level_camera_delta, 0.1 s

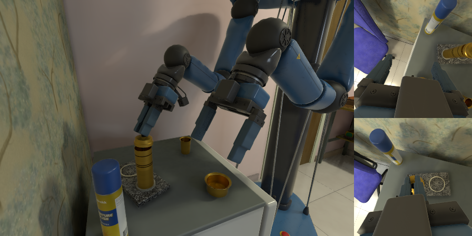R -92 174 424, -41 79 -46, -74 0 67, 11. L 72 154 306, -45 85 -27, -52 0 85, 94. Base. Camera 361, 0 32 95, 100 1 0

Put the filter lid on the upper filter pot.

R500502501500500500489 L500500500 B500500500
